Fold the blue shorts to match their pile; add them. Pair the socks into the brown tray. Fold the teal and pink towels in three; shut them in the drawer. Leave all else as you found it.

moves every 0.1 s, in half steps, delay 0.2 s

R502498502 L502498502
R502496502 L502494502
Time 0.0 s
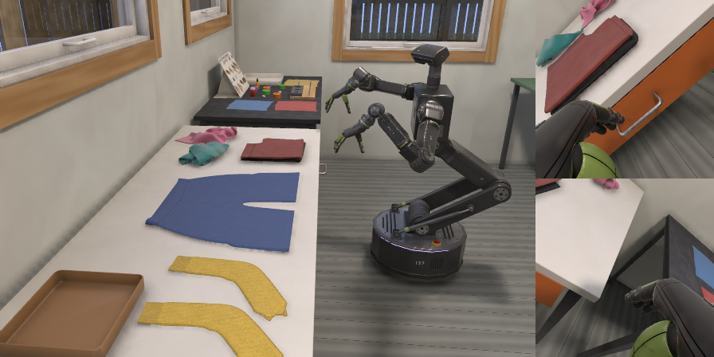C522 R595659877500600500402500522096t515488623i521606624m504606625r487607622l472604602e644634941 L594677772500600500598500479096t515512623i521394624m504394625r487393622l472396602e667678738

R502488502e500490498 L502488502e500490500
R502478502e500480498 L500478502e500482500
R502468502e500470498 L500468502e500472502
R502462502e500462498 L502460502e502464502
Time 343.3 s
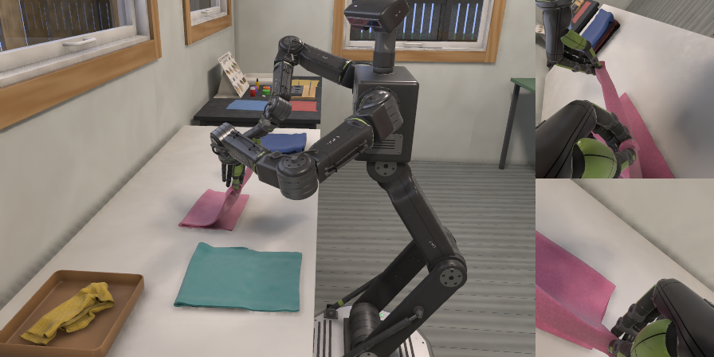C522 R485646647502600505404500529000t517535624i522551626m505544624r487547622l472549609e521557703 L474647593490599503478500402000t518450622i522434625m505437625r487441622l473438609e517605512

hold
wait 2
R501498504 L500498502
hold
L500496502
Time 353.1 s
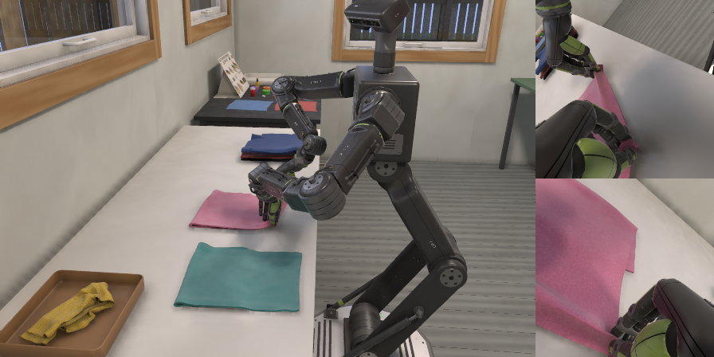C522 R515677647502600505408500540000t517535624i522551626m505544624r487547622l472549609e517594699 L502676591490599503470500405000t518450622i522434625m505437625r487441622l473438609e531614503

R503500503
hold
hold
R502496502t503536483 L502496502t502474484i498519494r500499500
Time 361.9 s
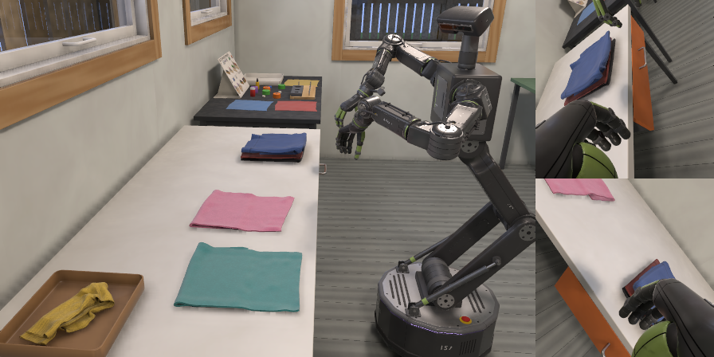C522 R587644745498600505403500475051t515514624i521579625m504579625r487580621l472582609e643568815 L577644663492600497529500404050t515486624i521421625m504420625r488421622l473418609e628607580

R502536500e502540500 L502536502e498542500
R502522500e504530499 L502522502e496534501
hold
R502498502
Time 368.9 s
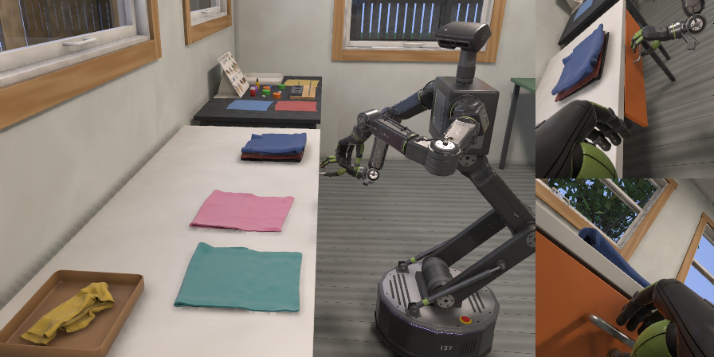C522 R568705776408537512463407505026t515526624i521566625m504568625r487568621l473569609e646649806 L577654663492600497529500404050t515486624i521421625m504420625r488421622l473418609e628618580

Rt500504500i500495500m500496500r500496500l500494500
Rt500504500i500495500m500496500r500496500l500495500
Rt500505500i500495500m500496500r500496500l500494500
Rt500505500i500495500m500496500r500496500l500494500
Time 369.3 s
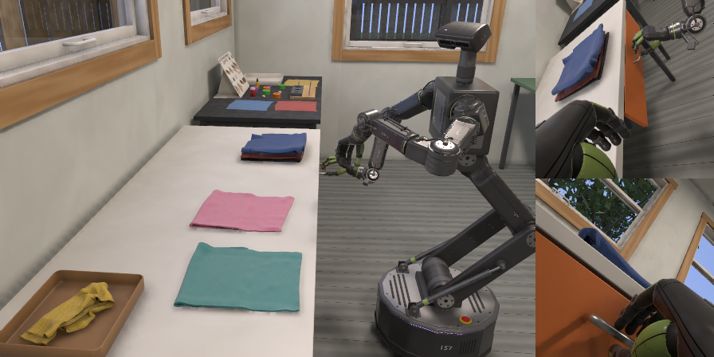C522 R568705776408537512463407505016t515531624i521560625m504563625r487563621l472562609e646649806 L577654663492600497529500404050t515486624i521421625m504420625r488421622l473418609e628618580

Rt500505500i500494500m500495500r500495500l500494500
Rt500503500i500494500m500495500r500495500l500495500
Rt500500499m500495500r500495500
Ri500498499m500495500r500495500
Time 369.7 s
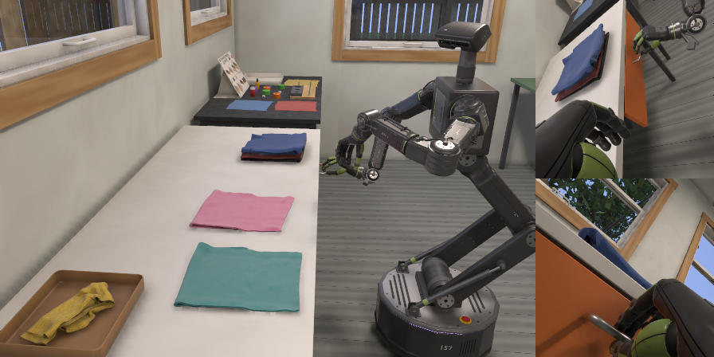C522 R568705776408537512463407505005t515535625i521554626m504557625r487557621l472555610e646649806 L577654663492600497529500404050t515486624i521421625m504420625r488421622l473418609e628618580

Rm500495500r501500500
Rt501516495i499490496m500498498r501497499l500496500
Rt503529488i498484493m500496496r501495498
Rt504536482i498479490m501493495
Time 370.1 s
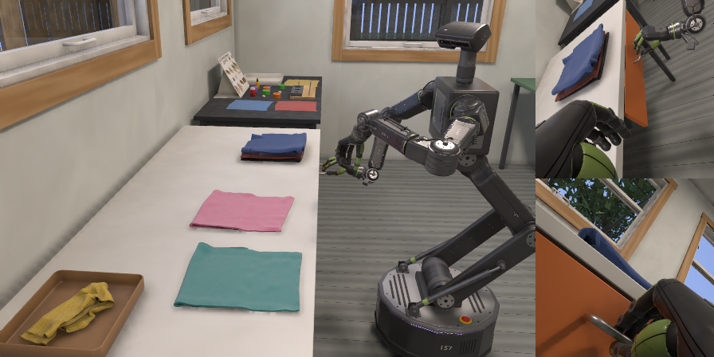C522 R568705776408537512463407505002t515535624i521552625m504552626r487555622l472553610e646649806 L577654663492600497529500404050t515486624i521421625m504420625r488421622l473418609e628618580

Rl502497499
R504496501500500500500m500494497r501495498
hold
hold
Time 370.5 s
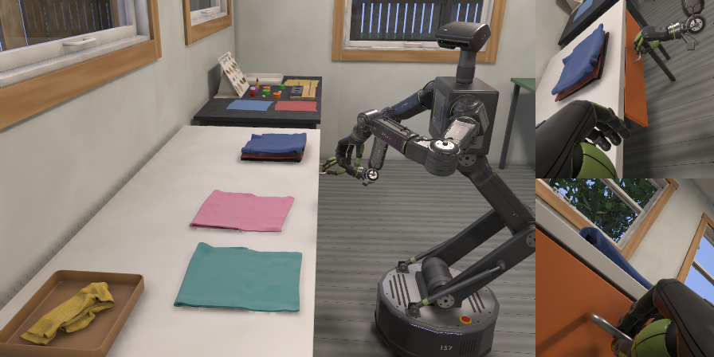C522 R567705776408537512463407504000t515538623i520550625m505551624r488553622l472551610e646649806 L577654663492600497529500404050t515486624i521421625m504420625r488421622l473418609e628618580

Rm501495497
hold
hold
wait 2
R504496499500500500500
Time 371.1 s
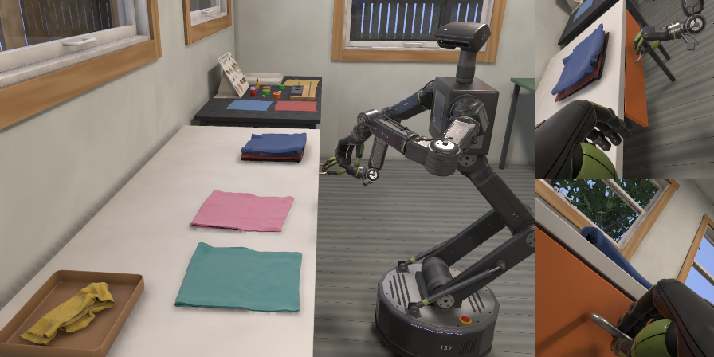C522 R567705776408537513463407504000t516538623i521550625m504551624r488553622l472551610e646649806 L577654663492600497529500404050t515486624i521421625m504420625r488421622l473418609e628618580

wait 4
R506496499
R510496498
R514496499
R516496498
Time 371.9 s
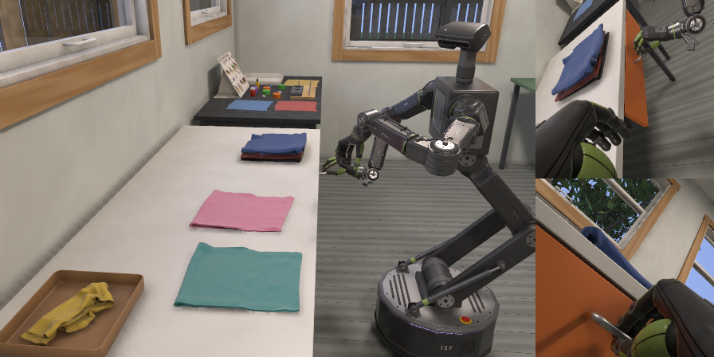C522 R568705776408538513462407503000t516538623i521550625m504551623r488553622l472551610e646649806 L577654663492600497529500404050t515486624i521421625m504420625r488421622l473418609e628618580

R516496498
R516496498
R516496498
R514496499
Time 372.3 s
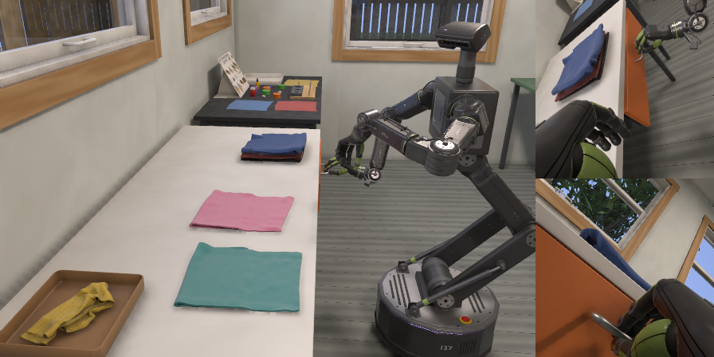C522 R570705776408538513462407503000t516538623i521550625m504551623r488553622l472551610e647649807 L577654663492600497529500404050t515486624i521421625m504420625r488421622l473418609e628618580

R516496498
R526496496
R536496494498500502500
R540496495
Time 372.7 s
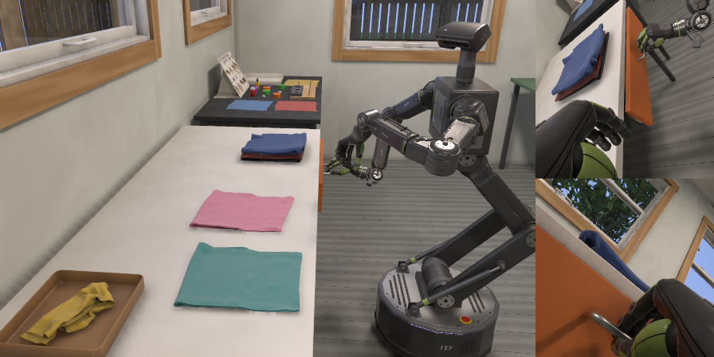C522 R572705775408538513462407503000t516538623i521550625m504551623r488553622l472551610e648649807 L577654663492600497529500404050t515486624i521421625m504420625r488421622l473418609e628618580

R538496495
R538496495
R538496495
R538496495
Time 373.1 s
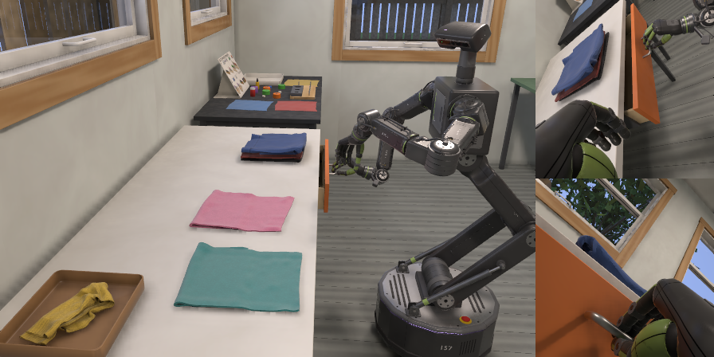C522 R580705774408537514463407503000t516538623i521550625m504551623r488553622l472551610e651650809 L577654663492600497529500404050t515486624i521421625m504420625r488421622l473418609e628618580

R537496494
R537496494
R538496495
R536496494
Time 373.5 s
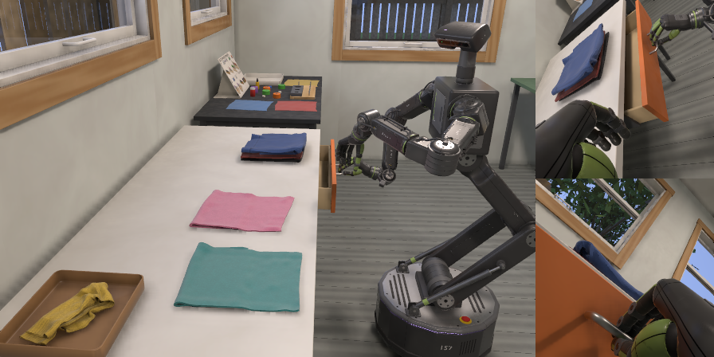C522 R587705774408537514463407503000t516538623i521550625m504551623r488553622l472551610e655651810 L577654663492600497529500404050t515486624i521421625m504420625r488421622l473418609e628618580

R536496494
R537496494
R537496494
R537498494
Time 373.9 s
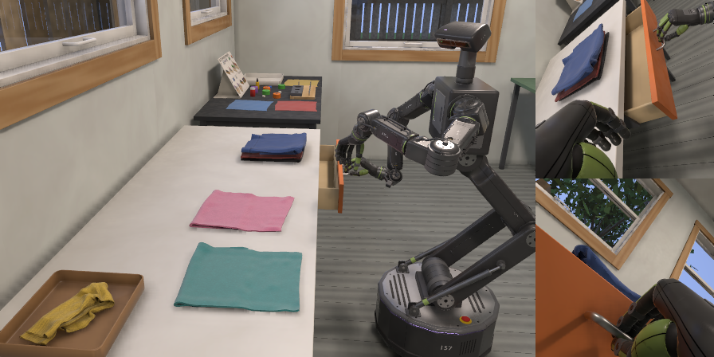C522 R594705773408537514463407503000t516538623i521550625m504551623r488553622l472550610e658651811 L577654663492600497529500404050t515486624i521421625m504420625r488421622l473418609e628618580

R537498494
R537498494
R537498494
R537498494
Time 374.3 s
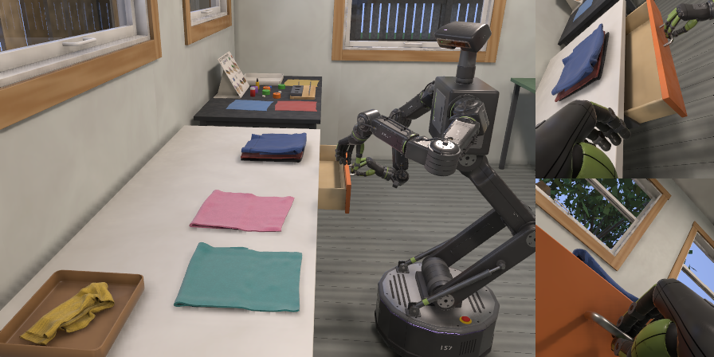C522 R602705772408537514463407503000t515538623i521550625m504551623r488553622l472551610e661652812 L577654663492600497529500404050t515486624i521421625m504420625r488421622l473418609e628618580

R537498494
R536498494
R537498494
R537498494
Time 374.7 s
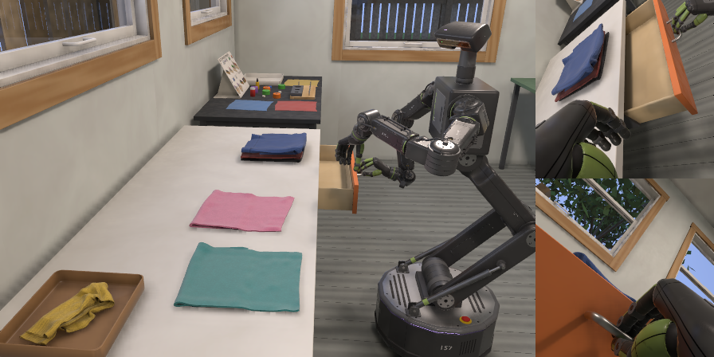C522 R609705771408537514463407503000t516538623i521550625m504551623r488553622l472551610e664653813 L577654663492600497529500404050t515486624i521421625m504420625r488421622l473418609e628618580

R539498493
R537498494
R537498494
R537498494
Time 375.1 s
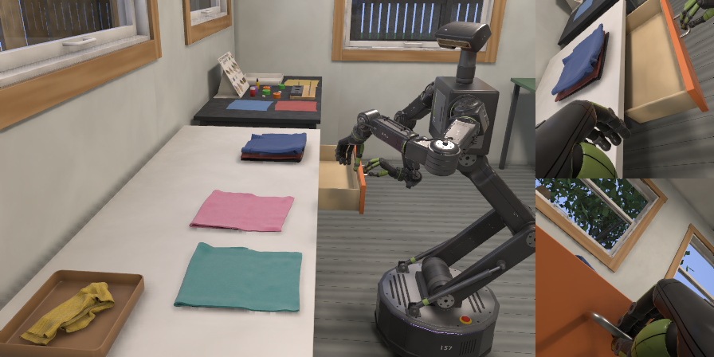C522 R617705770408537514463407503000t515538623i521550625m504551623r488553622l472551610e667654813 L577654663492600497529500404050t515486624i521421625m504420625r488421622l473418609e628618580

R537498494
R537498494
R537498494
R537498494
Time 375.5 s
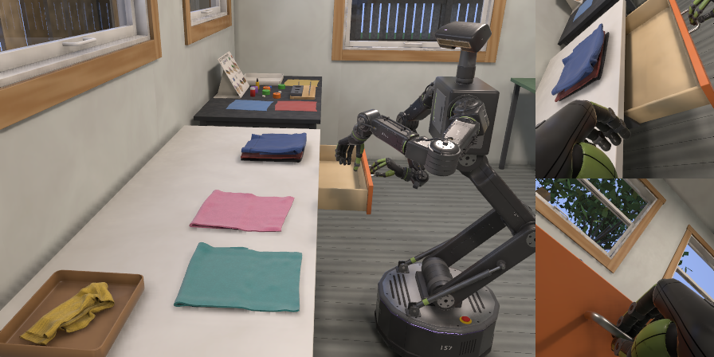C522 R624705769408537514463407503000t515538623i521550625m504551623r488553622l472551610e670655813 L577654663492600497529500404050t515486624i521421625m504420625r488421622l473418609e628618580

R536498494
R521498495
hold
R502498498
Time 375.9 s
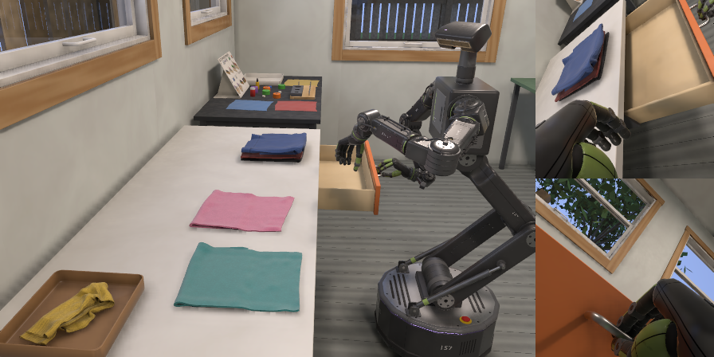C522 R631705769408537514463407503000t515538623i521550625m504551623r488553622l472551610e674656813 L577654663492600497529500404050t515486624i521421625m504420625r488421622l473418609e628618580

hold
Re511498502
B499500500
B498500500
B496500500
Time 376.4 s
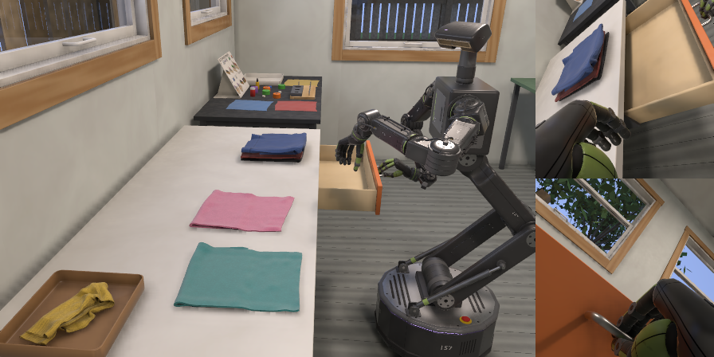C522 R632705768408537514463407503000t515538623i521549625m504551623r488553622l472550610e676656813 L577654663492600497529500404050t515486624i521421625m504420625r488421622l473418609e628618580

B494500500
B492500500
B491500500
B489500500
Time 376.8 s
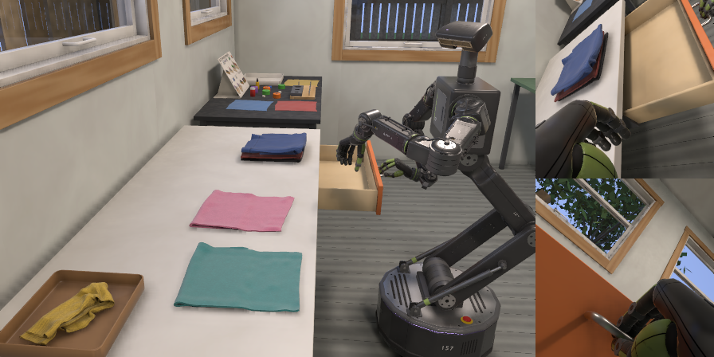C522 R633705768408537514463407503000t515538623i521549625m504551623r488553622l472551610e678656813 L578654663492600497529500404050t515486624i521421625m504420625r488421622l473418609e629618580

B488500500
B487500500
B486500500
B486500500
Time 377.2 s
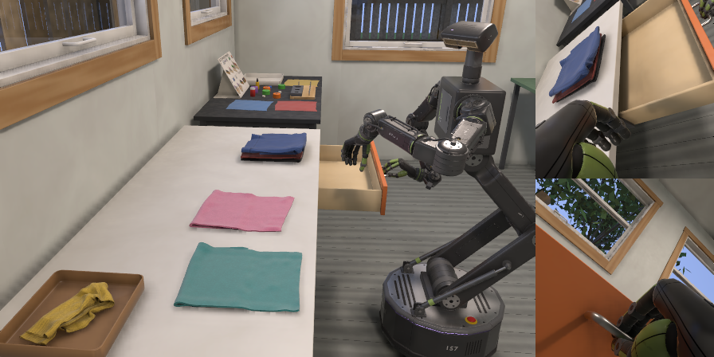C522 R638705768408537514463407503000t515538623i521549625m504551623r488553622l472551610e682656812 L583654662492600497529500404050t515486624i521421625m504420625r488421622l473418609e634618579

R505498497 B485500500
B484499500
L502498500 B484499500
B484500500
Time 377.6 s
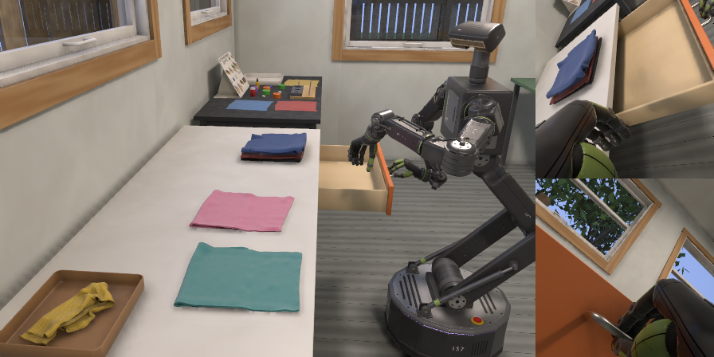C522 R644705767408537514463407503000t515538623i521549625m504551623r488553622l472551610e689656811 L589654661492600497529500404050t515486624i521421625m504420625r488421622l473418609e640618579

B484500500
B484500500
R508498498500500500500 B503500500
hold
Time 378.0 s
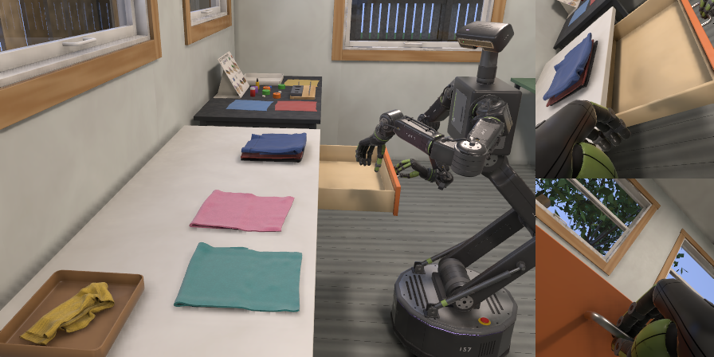C522 R651705766408536514464407503000t515538623i521550625m504551624r488553622l472551610e695656811 L596654661492600497529500404050t515486624i521421625m504420625r488421622l473418609e647618578

hold
hold
hold
hold
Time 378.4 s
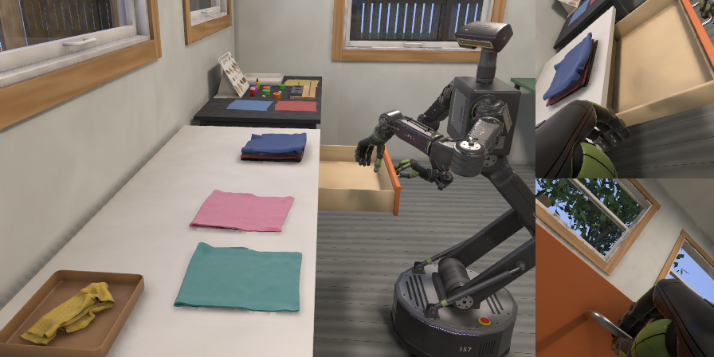C522 R650705766408537515463407503000t515539623i521549625m504550623r488552621l472551610e695656811 L594655661492600497529500404050t515486624i521421625m504420625r488421622l473418609e646618578

hold
hold
hold
hold
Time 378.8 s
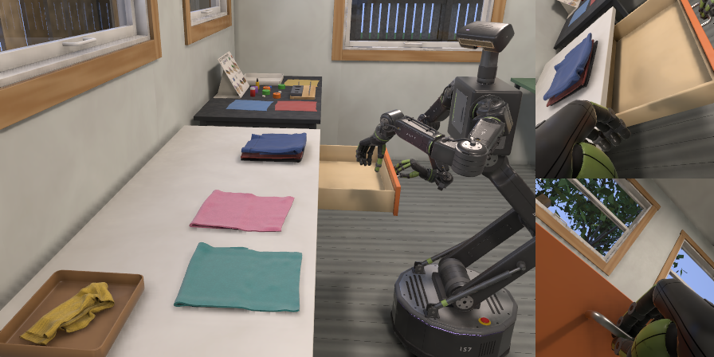C522 R650705766408536515464407502000t515539623i521549625m504550623r488552622l472551610e695657811 L595654661492600497529500404050t515486624i521421625m504420625r488421622l473418609e646618578

R502498500500500500500
hold
hold
hold
hold
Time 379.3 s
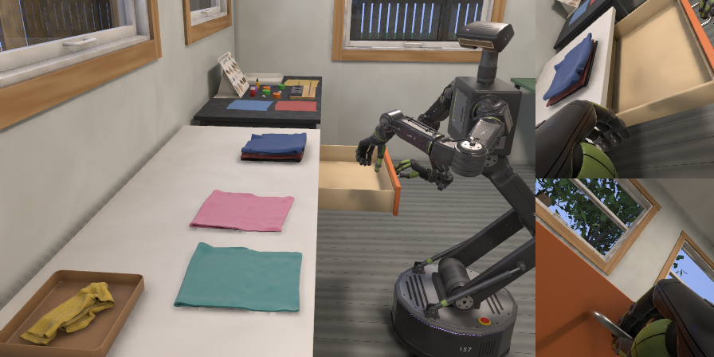C522 R650705766408536515464407502000t516539623i521549625m504550623r488552622l472550610e695657811 L595654661492600497529500404050t515486624i521421625m504420625r488421622l473418609e646618578

Rt503524489i499487494m500498499r500497499l501498499
Rt500507498i500497499m500499500r500499500l500499500
Rt500498500i500502500m500501500r500501500l500501500
Rt500497500i499503500m500503500r500504500l500503500
Rt500496500i500506500m500506500r500508500l500505500
Rt500482500i499519500m500519501r500516500l502526499
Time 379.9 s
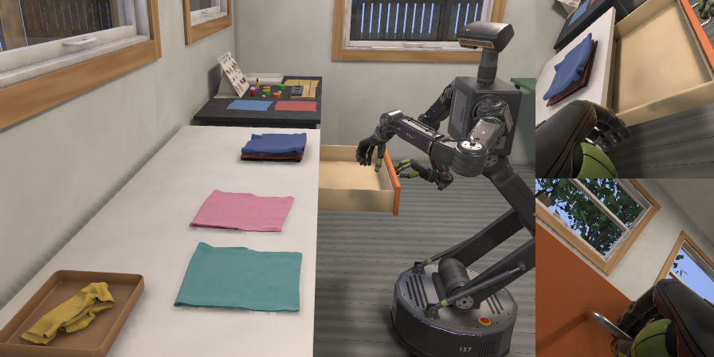C522 R650705766408536515464407502000t516537624i522551625m504551624r488553622l472551610e695657811 L595654661492600497529500404050t515486624i521421625m504420625r488421622l473418609e646618578

Rt500480500i499521500m500521501r500519500l500523500
Rt500487500i499517500m500515501r500513500l501514499
Rt499496500m500507501r500507500l500506499
hold
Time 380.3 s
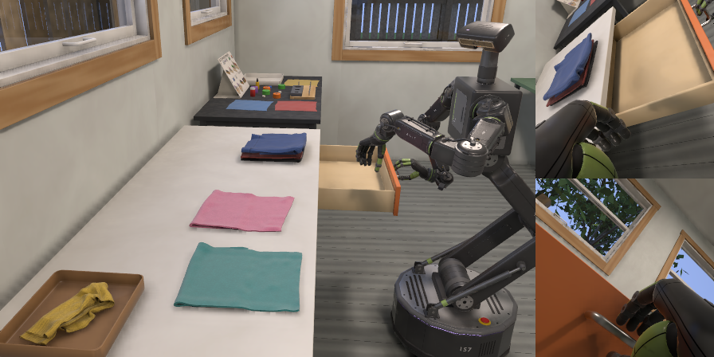C522 R651705766408536515464407502037t516519624i521571625m504571624r488572622l472574610e695657811 L595654661492600497529500404050t515486624i521421625m504420625r488421622l473418609e646618578

hold
hold
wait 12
R510496498499498496500
R518490498496496493500e519488512
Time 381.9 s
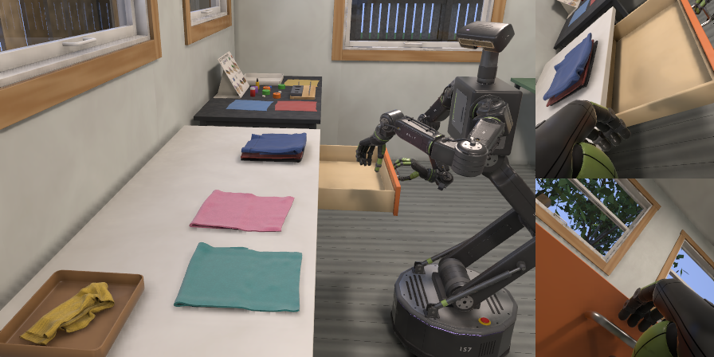C522 R651705766408536515464407502042t515518624i521575625m504575625r488576622l472578609e695657811 L595654661492600497529500404050t515486624i521421625m504420625r488421622l473418609e646618578

R522488499496496493500e526486515
R522488499496496493500e523486513
R522490497496496493500e522486514
R520490498496496493500e519486512
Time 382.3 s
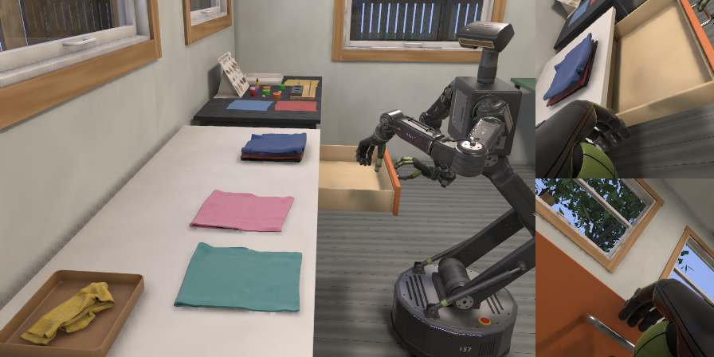C522 R654704766409541512460409503042t515518624i521575625m504575625r488576622l472578609e698654813 L595654661492600497529500404050t515486624i521421625m504420625r488421622l473418609e646618578

R512492499
hold
R502500500
hold
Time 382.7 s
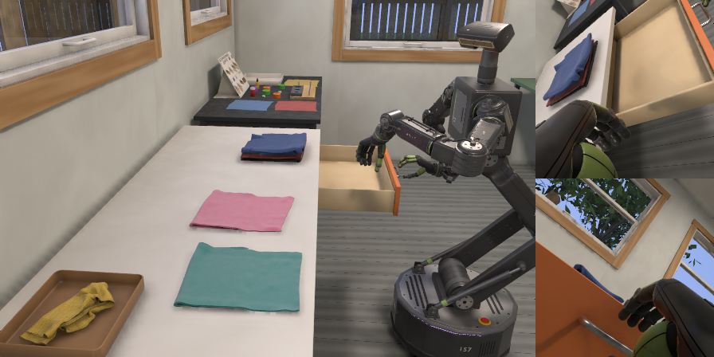C522 R658702765411545509455411504042t515518624i521575625m504575625r488576622l472578609e702652815 L595654661492600497529500404050t515486624i521421625m504420625r488421622l473418609e646618578

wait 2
R500494500 L500494500
R500484500e500484502 L500484500e500484500
R500468500e500468500 L500468500e500468500
R500456500e500456502 L500454500e500458500
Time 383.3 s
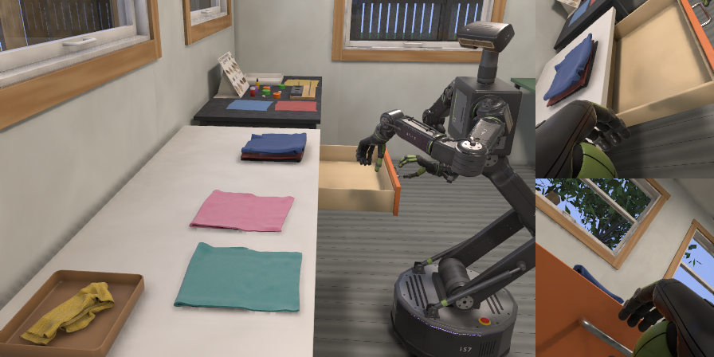C522 R658701765411545509455411505042t515518624i521575625m504575625r488576622l472578609e702652815 L595654661492600497529500404050t515486624i521421625m504420625r488421622l473418609e646618578

R500448500e501450506 L500448500e498456500
R500452500e501452504 L500452500e498458500
R500456500e500456502 L500456500e500458500
R500458500e500458500 L500458500e500458500
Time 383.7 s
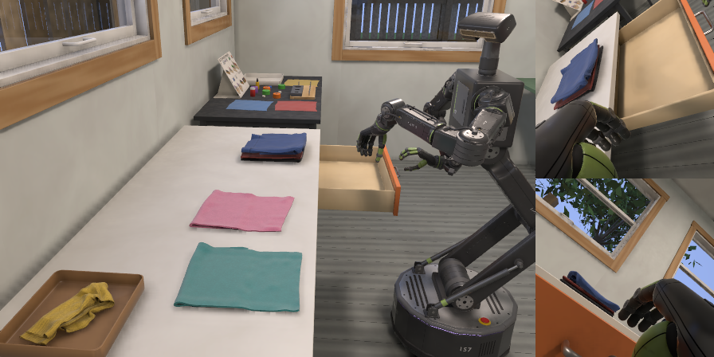C522 R658691765411545509455411504042t515518624i521575625m504575625r488576622l472578609e702643816 L595643661492600497529500404050t515486624i521421625m504420625r488421622l473418609e646610578

R500456500e500456500 L500456500e500458500
R500456500e500456500 L502456500e500456500
R502460500e500460498 L502462500e502458500
R502474500e497468495 L502472500e502464500
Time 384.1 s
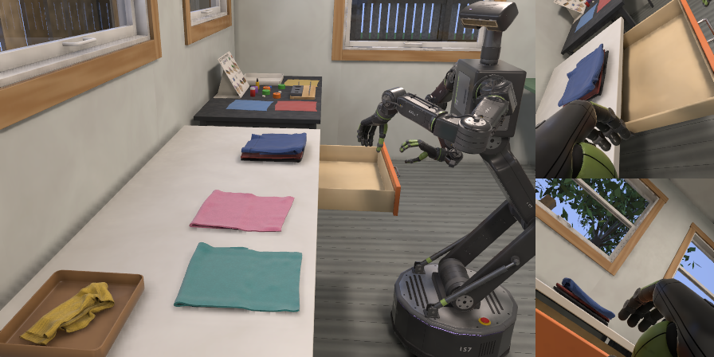C522 R658682765411545509455411504042t515518624i521575625m504575625r488576622l472578609e702633816 L595634661492600497529500404050t515486624i521421625m504420625r488421622l473418609e646601578

hold
R500498500
hold
hold
